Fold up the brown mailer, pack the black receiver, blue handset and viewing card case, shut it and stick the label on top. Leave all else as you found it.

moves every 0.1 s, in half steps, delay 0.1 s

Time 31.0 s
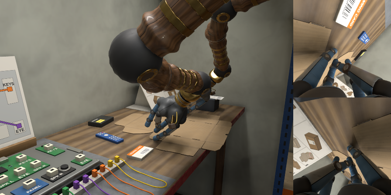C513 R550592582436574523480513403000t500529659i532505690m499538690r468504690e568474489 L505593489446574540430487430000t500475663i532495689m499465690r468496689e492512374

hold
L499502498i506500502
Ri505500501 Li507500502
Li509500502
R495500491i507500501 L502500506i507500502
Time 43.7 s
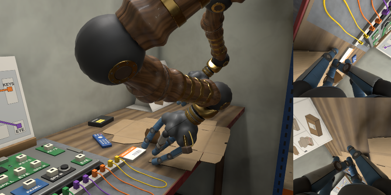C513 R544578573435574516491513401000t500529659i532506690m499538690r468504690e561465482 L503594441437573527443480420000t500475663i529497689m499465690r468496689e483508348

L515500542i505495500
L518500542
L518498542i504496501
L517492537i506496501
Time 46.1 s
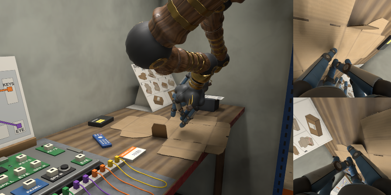C513 R544578573435574516491513401000t500529659i532506690m499538690r468504690e561465482 L533586511471587541419501442000t500475662i532495690m499466690r468496689e499507395

R502500499
R502500499
hold
hold
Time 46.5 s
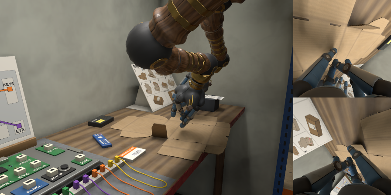C513 R544579573435574516491513401000t500529659i532506690m499538690r468504690e561465482 L533586511471586541419501442000t500475662i532495690m499466690r468496689e499507395

R499534498500496500500 L503524497500496500500
R499570498500494500500 L507548499500494500500
R502570499 L506548501
R500544500498500501500 L502532499e511506504
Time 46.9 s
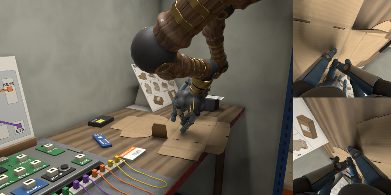C513 R544589573435574513494513401000t500529659i532506690m499538690r468504690e564471484 L534593511470587540420501439000t500475662i531495690m499466690r468496689e502509395

R499504496487500506500 L500518497i503500500e504500505
R498474494475500510500 Li505499501
R498478494475500510500 Li509499502
R498492494481500508500 L497506500i514500504
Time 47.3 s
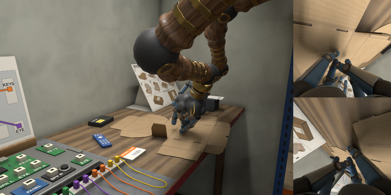C513 R543589572431572505493500400000t500529659i532506690m499538690r468504690e568474489 L534596511470587540420501440000t500475662i520495686m499466690r468496689e503510396

R499494493481500508500i499500499 Li516500505
R497486490481500508500 Li518500505
R494484487488498507500i502504500e513492520 Li518499505
R492482483 Li523499505
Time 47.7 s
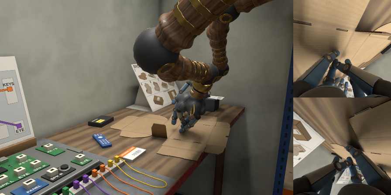C513 R543587571427568495494486401000t500529659i529501689m499538690r468504690e573473495 L534595511470587540420501440000t500475662i520496686m499466690r468496689e503510396

R491478479498494501500i504507501 Li524498505
R489472473500488500500i506507501 Li525498505
R485476468509486498500i507508501 Li523498505
R485484466515484496500i508509501 Li524498506
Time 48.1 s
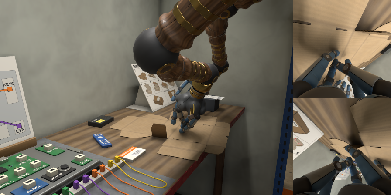C513 R541582567427568492499487401000t500529659i528501688m499538690r468504690e571470495 L534595511470587540420501440000t500475662i522495686m499466690r468496689e503510396

R484488464518482493500i507510501 Li525498506
R483490463518482493500i507511502 Li527498506
R477492449510476497500i509510502 Li529498506
R472496436503468500500i510507502 Li530498506
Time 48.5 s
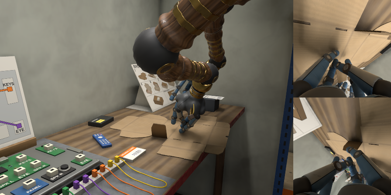C513 R538579559431572491513500401000t500529659i530509689m499538690r468504690e563467485 L534595511470586541420501439000t500475662i522495687m499466690r468496689e503510396

R473506434500466500500i508503502
R475522440498468501500 Li531499505
R481532454498474501500 Li532499505
R487536464500480500500i499500500 Li535499505
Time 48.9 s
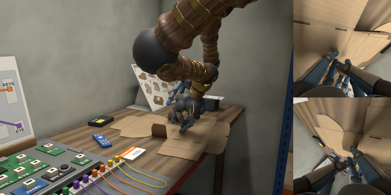C513 R532582545435572475537500407000t500529659i539512691m499538690r468504690e561471479 L533595511470586541420501439000t500475662i523494687m499466690r468496689e503510396

R491534476500486500500i499499499e515526509 Li537499506
R495532484498490501500i498498499 Li541499506
R498524491i500497500 Li542499506
R501516494i500496500 Li542500505
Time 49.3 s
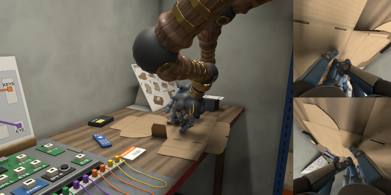C513 R531590540438572468546500411000t500529659i535510690m499538690r468504690e563476479 L533594512470586541420501439000t500475662i525494688m499466690r468496689e503510396

R499506496i502496501 Li543500505
Ri503495501 Li544499505
Ri505495501 Li545499504
Li546499504
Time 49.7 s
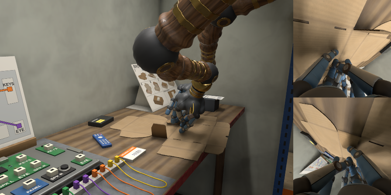C513 R531591540438572468546500411000t500529659i530507689m499538690r468504690e564478479 L533594512470586541420501439000t500475662i526495688m499466690r468496689e503510396

Li547500504
R501494502i505497501 Li548500504
R506466513501512502500i504497501
R513438528500524500500 Li547500505
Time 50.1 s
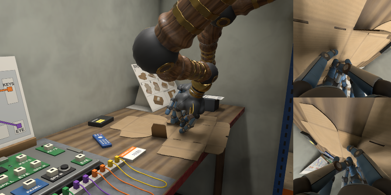C513 R531590541438572469545500411000t500529659i532503689m499538690r468504690e564478479 L533594512470586541420501439000t500475662i527494687m499466690r468496689e503510396

R520436548500530500500i502500501 Li547500505
R527454563500534500500i500502501 Li546500505
R532474569500536500500i498502500 L507516492i543500505
R534482565502532499500i497502499e510480528 Li542501504
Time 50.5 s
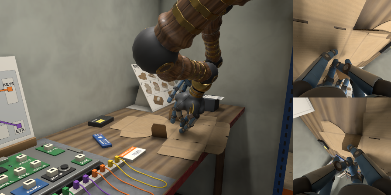C513 R535578553432572485521500402000t500529659i535504690m499538690r468504690e561468480 L533594512470586541420501439000t500475662i527494688m499466690r468496689e502510396

R540466524501518494500e494468505
R544448478501504489500 Li543500505
R537454447504496479500 Li543499505
R527472440504494473500 Li542499505
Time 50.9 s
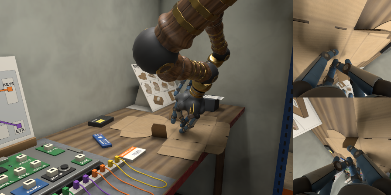C513 R545571556435576493510500401000t500529659i532505689m499538690r468504690e559461480 L533594512470586541420501439000t500475662i527495687m499466690r468496689e502510396

R513488462502496480500 Li540499505
R504498486
Li539501506
Li538501506
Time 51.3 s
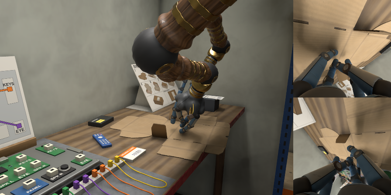C513 R548568549444583493512500401000t500529659i532505689m499538690r468504690e553458470 L533594512470586541420501439000t500475662i527494687m499466690r468496689e502510396

Li537501506
Li537500505
R499500496 Li537500505
R499500496
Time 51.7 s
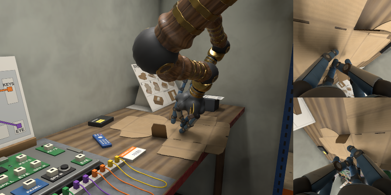C513 R548569549444583493512500401000t500529659i532505689m499538690r468504690e553458470 L533594512470586541420501439000t500475662i525495687m499466690r468496689e502510396

Li538500505
Li540500505
Li540500505
Li539500505
R495512478500500497500 L502492486i541500505
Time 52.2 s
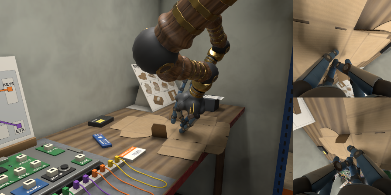C513 R547569549444583493513500401000t500529659i532505689m499538690r468504690e553458470 L533594512470586541420501439000t500475662i525495688m499466690r468496689e502510396

R485534443501500494500 L503450472i542500504
R479552419502498493500 L492422455503498503500i538500502
R480558414502498493500 L472418443508494507500i507500500e455482454
R485564433502500493500 L455434434510492510500i481500499e452484441
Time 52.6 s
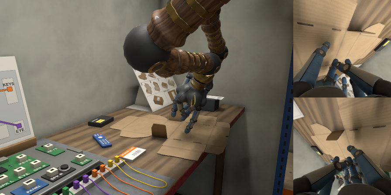C513 R544578537448585493514500401000t500529659i532505689m499538690r468504690e551461461 L532583505469585542421501439000t500475662i565495692m499466690r468496689e498508391

R493574462 L441452429513490513500i474500499e456492425
R499574486 L432470429515490516500i480500499e461498416
R502558499 L427480431515490516500i488500499e466498412
R503534500500500500500 L432508447513490513500i490500498e478502428
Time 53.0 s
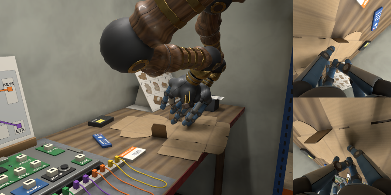C513 R542593529450586493513500401000t500529659i531505689m499538690r468504690e551469454 L518573490458577549425501434000t500475662i541495691m499466690r468496689e488506375

L443552474509494508500e497512458
R497508497i511499504 L468560508504500505500i496500499
Ri514500504 L498526535500508503500
R497508500i511500503 L516496546498514501500
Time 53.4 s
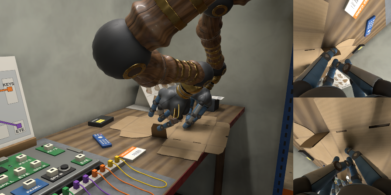C513 R543595529451587494513500401000t500529659i521505687m499538690r468504690e552472455 L508581487453571552426501432000t500475662i532495690m499466690r468496689e486508365

Ri518500504 L518488539500518500500
Ri519500505 L515490532500522500500
Ri516500505 L513488528500524500500
Ri518500505 L516498536502526499500
